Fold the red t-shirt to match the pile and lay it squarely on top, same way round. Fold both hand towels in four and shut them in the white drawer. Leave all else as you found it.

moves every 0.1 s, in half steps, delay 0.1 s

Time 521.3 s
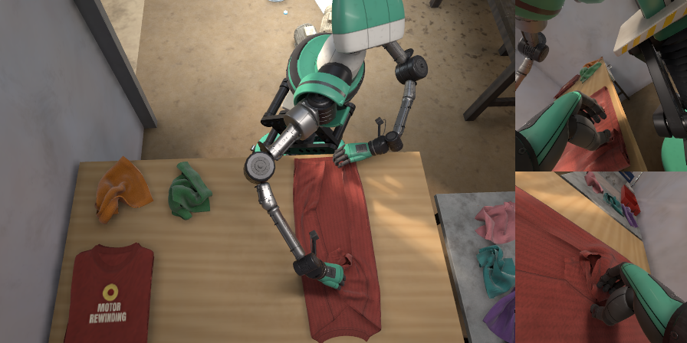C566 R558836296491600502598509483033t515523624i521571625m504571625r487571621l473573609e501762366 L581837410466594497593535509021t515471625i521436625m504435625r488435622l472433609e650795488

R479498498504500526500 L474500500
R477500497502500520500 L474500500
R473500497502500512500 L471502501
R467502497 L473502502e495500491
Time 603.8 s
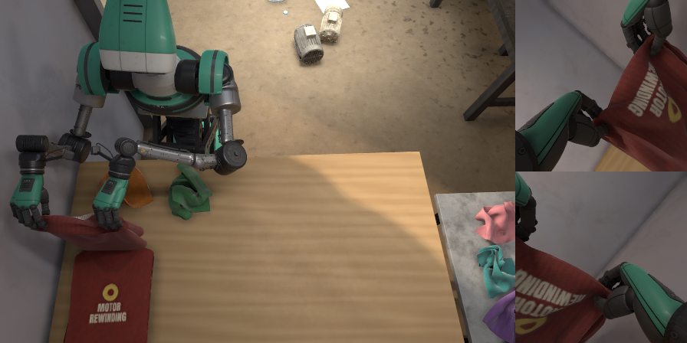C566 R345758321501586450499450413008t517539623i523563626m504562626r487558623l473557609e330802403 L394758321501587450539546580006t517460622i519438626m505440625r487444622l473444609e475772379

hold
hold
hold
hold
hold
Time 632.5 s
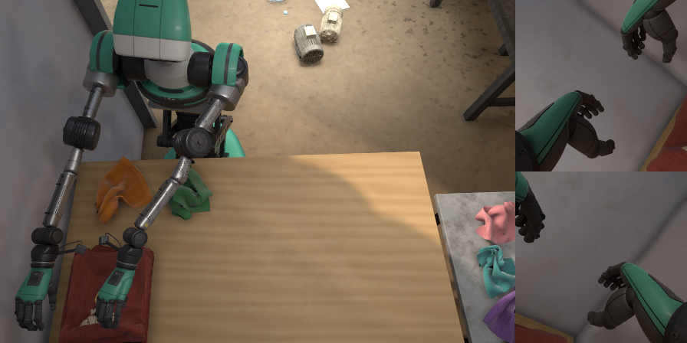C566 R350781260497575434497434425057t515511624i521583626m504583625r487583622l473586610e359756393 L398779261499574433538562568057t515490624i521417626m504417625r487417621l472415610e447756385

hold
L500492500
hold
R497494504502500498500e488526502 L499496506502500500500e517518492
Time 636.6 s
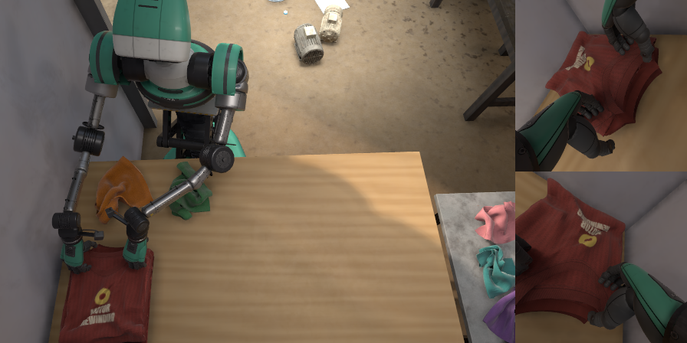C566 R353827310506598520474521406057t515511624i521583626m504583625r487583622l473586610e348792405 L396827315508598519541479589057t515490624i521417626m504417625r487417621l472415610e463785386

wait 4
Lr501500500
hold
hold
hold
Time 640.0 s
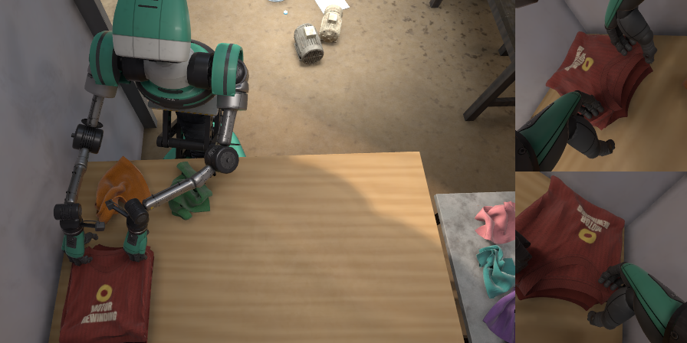C566 R353823317505598519474520406057t515511624i521583626m504583625r487583622l473586610e344796410 L396821321508598519541480589057t515490624i521417626m504418625r487417621l472415610e468786386

R517436494488498502500 L538448497491508505500m500499500
R528446494486498504500 L556458499489510507500
R533454494488498504500 L568468499489510507500
R533458492490498503500 L570472499491508505500
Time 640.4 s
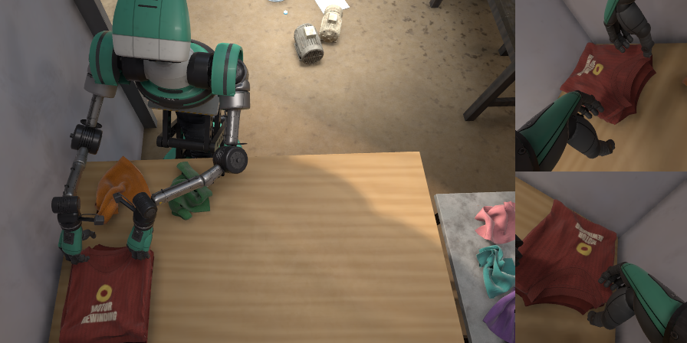C566 R358811314503599511475511404057t515511624i521583626m504583625r487583622l473586610e344794408 L408812320505599509548490587057t515490624i521417626m504417625r487417621l472415610e479788386

R533460490490498501500 L568474497492508503500
R533462492490498501500 L568474499494508503500
R533462492492498503500 L568474497492506503500
R533460492492500503500 L570476499495506505500e562500512
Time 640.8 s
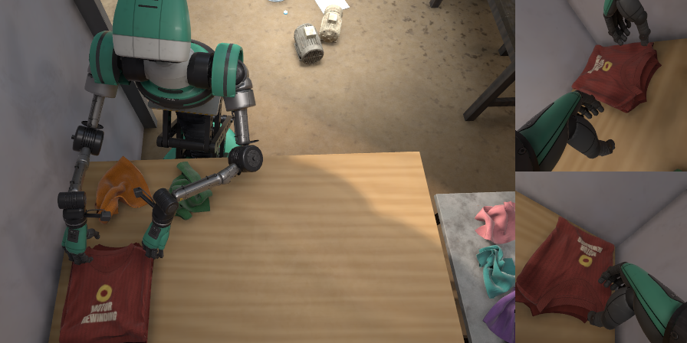C566 R364804312502600505476505403057t515511624i521583626m504583625r487583622l473586610e347792406 L419807319503600505552494585057t515490624i521417626m504417625r487417621l472415610e491790388

R533460492492500501500e508482485 L570476499495506505500
R531466492494498501500e500480488 L564476498494504503500
R521472493494498501500e495478491 L550482500496504501500
R514484496e495484495 L532490500498502500500
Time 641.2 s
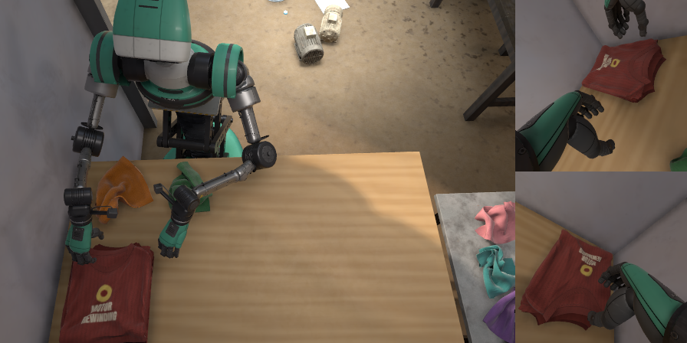C566 R370797310501600501477501403057t515511624i521583626m504583625r487583622l473586610e348788403 L432803319501600501555499584057t515490624i521417626m504417625r487417621l472415610e501790391

R506492499498500500500 L516494500
hold
hold
hold
L492500513500508500500t500499500m500501500
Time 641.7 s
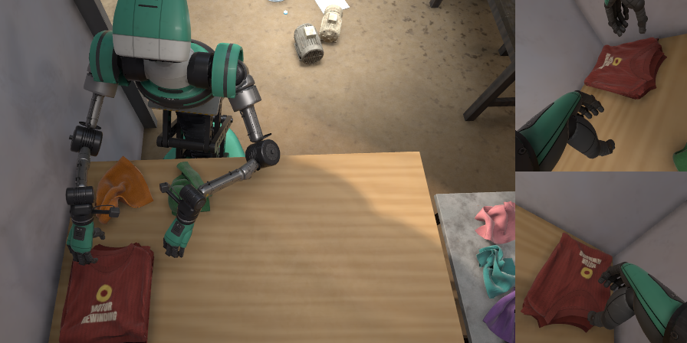C566 R370796310500600500477500403057t515511624i521583626m504583625r487583622l473586610e347787403 L434802319500600501555499584057t515490624i521417626m504417625r487417621l472415610e503789392

L483502528500518500500m499500500r500501500l500501500
L472506548500528500500t500495500i500502500m500501500
L464510561500534500500t500499500m500501500r500501500
L458514568500538500500t500496500m500502500
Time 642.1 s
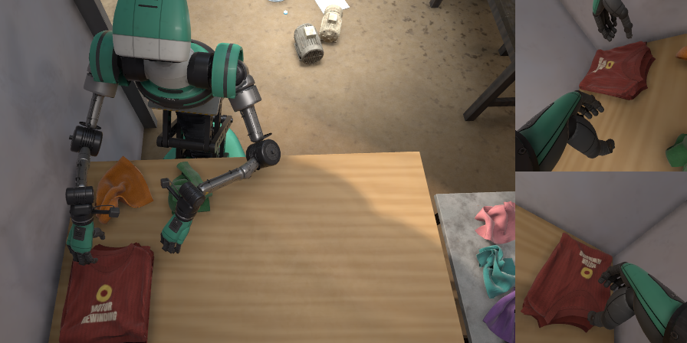C566 R370796310500600500477500403057t515511624i521583626m504583625r487583622l473586610e347787403 L430803325500600500566499575054t515487624i521418626m504417625r487417621l472416610e504791393

L456516566500540500500t499500500m500501500r500501500l500501499
R500498500 L454518562500540502500t500501500m500501500
L453520560500540502500t500501500m500501500r500501500l500501500
L453524560500540502500
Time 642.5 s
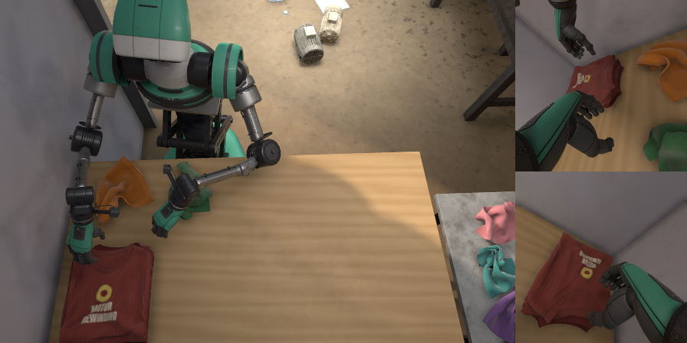C566 R370796310500600500477500403057t515511624i521583626m504583625r487583622l473586610e347787403 L421807338500600500584500555053t515487624i521419626m504419625r487418621l473417609e503795395

L451524559500540500500t500499500r500501500
L451526557500538500500i500501500
L449530555500538500500i500500499r500501500
L449536555500538500500i500501500m500501500
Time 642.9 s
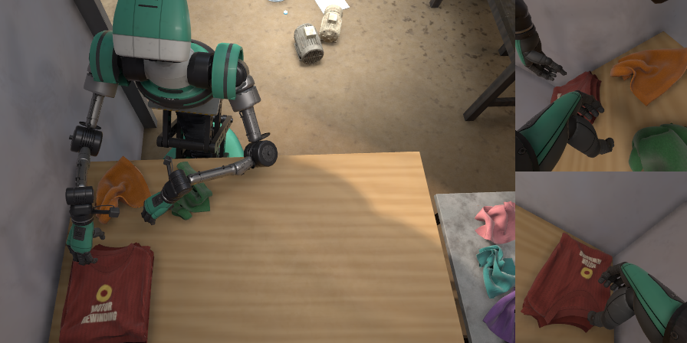C566 R370796310500600500477500403057t515511624i521583626m504583625r487583622l473586610e348787403 L411812349500600500595500531051t515486624i521420626m504419625r488419621l473417609e499797396

L444540554500540500500
L444544552502540500500
L442548550502540502500t500499500i500501500l500501500
L442552548500538502500t500499500
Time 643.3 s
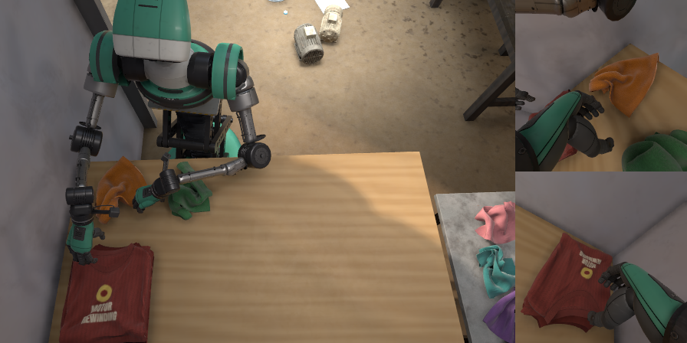C566 R370796310500600500477500403057t515511624i521583626m504583625r487583622l473586610e348787403 L400820360500600500600500503051t515486624i521420626m504420625r488419621l473417609e492800396

L443554546500538502500t500500501
L452546536500532500500t500501500
L463534527500522500500
L479516513500512500500
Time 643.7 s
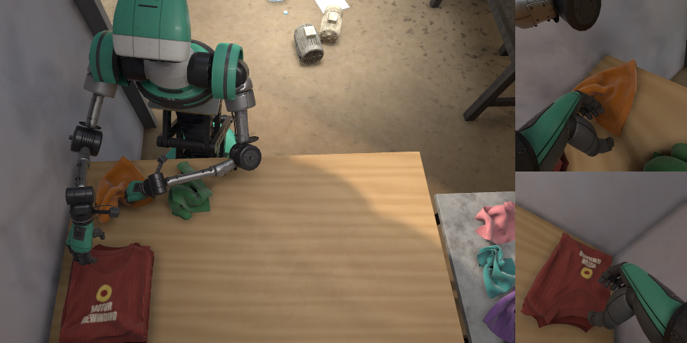C566 R370796310500600500477500403057t515511624i521583626m504583625r487583622l473586610e348787403 L390830368500600500598500479050t515486625i521421626m504420625r488419621l473418609e484803396

L493506505
hold
Lt500499500
hold
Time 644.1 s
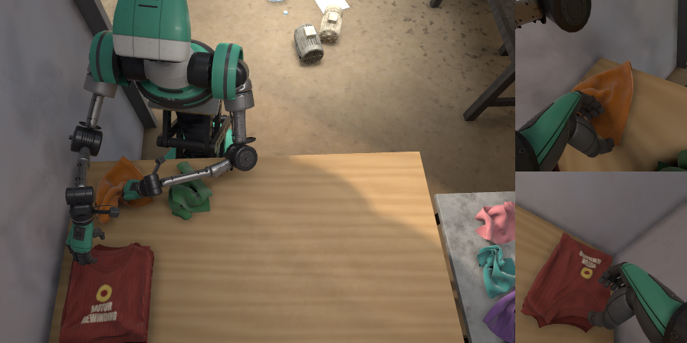C566 R370796310500600500477500403057t515511624i521583626m504583625r487583622l473586610e348787403 L388832369500600500597500476050t515486624i521421626m504420625r488419621l473418609e483803396

L500502500
L498506500
L496514502
L492520503498498500500
L490526503
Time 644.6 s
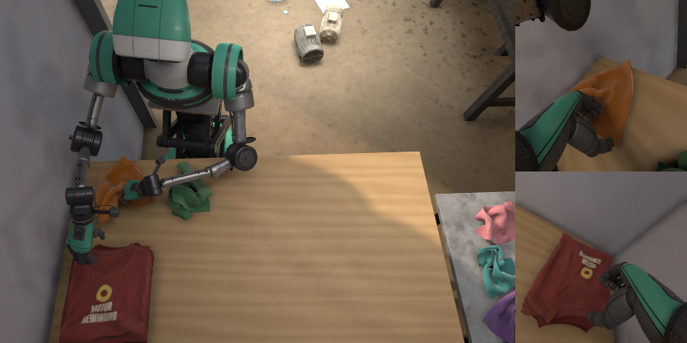C566 R370796310500600500477500403057t515511624i521583626m504583625r487583622l473586610e347787403 L387834370500600500597500476050t515486624i521421626m504420625r488419621l473418609e483804397

L490526501
L490524503
L492518501
L496512501
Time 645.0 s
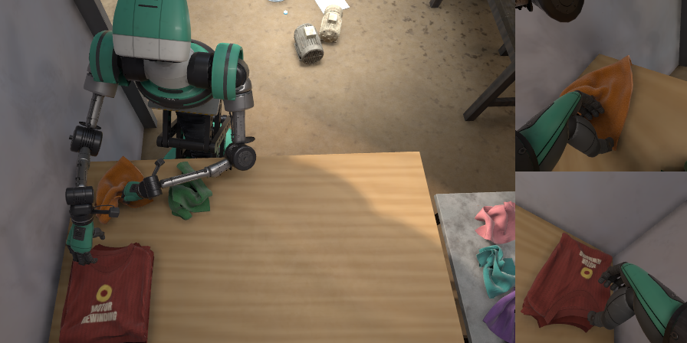C566 R370796310500600500477500403057t515511624i521583626m504583625r487583622l473586610e347787403 L386839370500600500597500477050t515486624i521421626m504420625r488419621l472418609e482805398

hold
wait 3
L500500500
L500502500
L500506500
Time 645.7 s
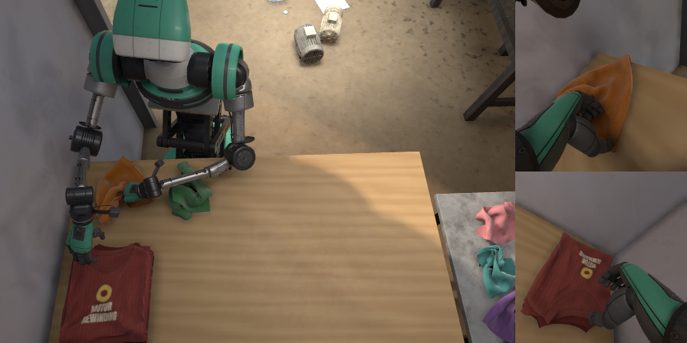C566 R370796310500600500477500403057t515511624i521583626m504583625r487583622l473586610e347787403 L385840370500600500597500477050t515486624i521421626m504420625r488420621l473418609e482805398

L500508502
L500508502
hold
hold
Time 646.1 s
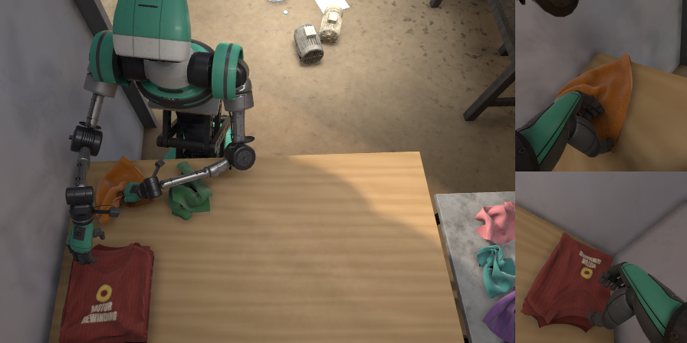C566 R370796310500600500477500403057t515511624i521583626m504583625r487583622l473586610e348787403 L385841370500600499597500477050t515486624i521421625m504421625r488420621l473418609e482805398

hold
hold
Li501499499
hold
Li501499500
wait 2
L500506500t500497500i500502500m500502500r500503500l500502500
Lt501491499i500504500r500506500l500505500
L498506500t501481497i499509499m500505499l500505500
L498506500t502471493i499515498m500508498r500504500l500504500
L496506501t502472492i499517497m500510498r500505500l500504500
